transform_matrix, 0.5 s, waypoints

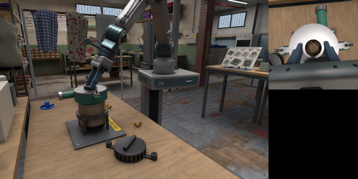R 429 -499 198, 11 -51 -85, -97 -23 1, 52. Base. Camera 1102 -508 355, -93 26 -27, 28 96 -1
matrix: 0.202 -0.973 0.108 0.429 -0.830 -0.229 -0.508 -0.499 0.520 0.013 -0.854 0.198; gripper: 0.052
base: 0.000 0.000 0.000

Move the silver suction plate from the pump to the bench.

matrix: 0.202 -0.973 0.108 0.428 -0.830 -0.229 -0.509 -0.499 0.520 0.013 -0.854 0.239; gripper: 0.041
